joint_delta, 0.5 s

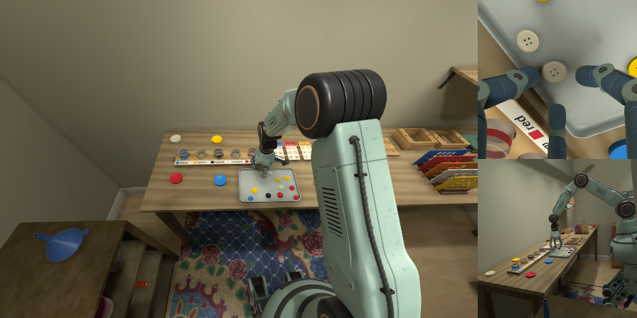R joints -4 39 98 -1 34 -111, 503 37 47, 0 0 -100, -42 91 0, 40, tips 0 -28 147, 24 14 147, -24 14 146. Torso joints 271. Base. Camera 48 201 734, 61 -7 -79, -12 -99 0

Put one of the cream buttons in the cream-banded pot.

R501511501500489499501t500500500i500500500m500500500
